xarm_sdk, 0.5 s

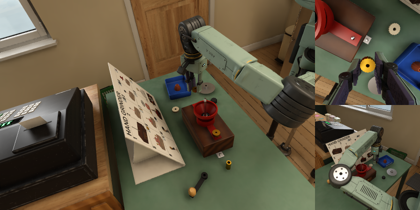R 566 -255 141, 0 0 -100, 32 -95 0, 25. Base. Camera 915 273 672, -23 -69 -69, -87 46 -17
arm.set_servo_cartesian([565.9, -255.3, 141.2, 179.8, 0.3, 18.4])
arm.set_gripper_position(175)
base.move(0.0, 0.0, 0.0)

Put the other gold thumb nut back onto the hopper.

arm.set_servo_cartesian([591.8, -214.8, 127.8, 180.0, 0.2, 61.4])
arm.set_gripper_position(0)
